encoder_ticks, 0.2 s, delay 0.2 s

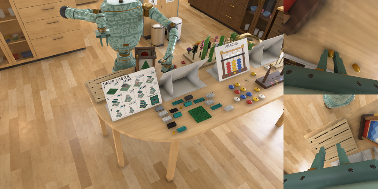R joints 136 48 -115 120 144 -99 95, 406 -206 334, 1 0 -100, -1 100 0, 32. L joints 84 35 -107 64 111 -74 78, 565 292 18, 0 0 -100, -45 89 0, 17. Torso joints 316. Base. Camera 1953 -243 1209, -71 15 -69, 23 97 -2
3601,2591,740,3410,3688,925,3124,32,2998,2445,836,2774,3308,1206,2936,17,316,0,0,2048

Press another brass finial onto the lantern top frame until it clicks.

3600,2591,740,3409,3688,925,3123,32,3064,2485,841,2853,3339,1137,2989,0,316,0,0,2048
